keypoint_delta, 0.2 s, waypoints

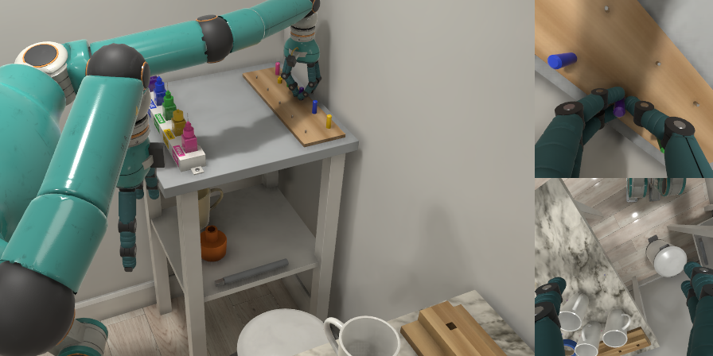R -170 606 691, 0 100 0, 0 0 100, 126, tips 0 -75 146, 12 74 147, -12 74 147. L 98 814 1440, 1 100 -1, -90 1 43, 1, tips 0 9 147, 12 -7 147, -12 -11 147. Base. Camera 847, 1 60 80, 100 -2 0

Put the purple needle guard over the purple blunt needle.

R500500500 L501500500503500498495500502t500493497i500502498m500506498 B500500500
